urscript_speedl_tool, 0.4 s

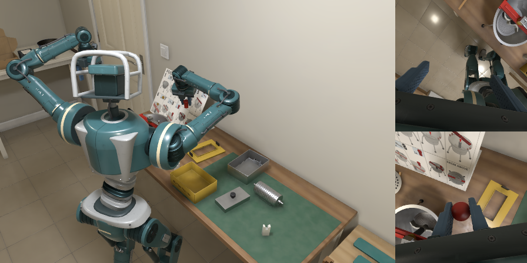R -58 767 1432, 11 93 36, 96 0 -27, 28. L -494 602 1351, -1 100 0, 93 1 -37, 110. Base. Camera 1020, 0 55 83, 100 0 0

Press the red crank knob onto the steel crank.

speedl(in_tool([-0.160, -0.169, -0.060, -0.11, 0.01, 0.27]), a=5) # right
rq_move(255) # right
speedl(in_tool([0.000, 0.000, 0.000, 0.00, 0.00, 0.00]), a=5) # left
rq_move(0) # left
set_base([0.000, 0.000, 0.000])
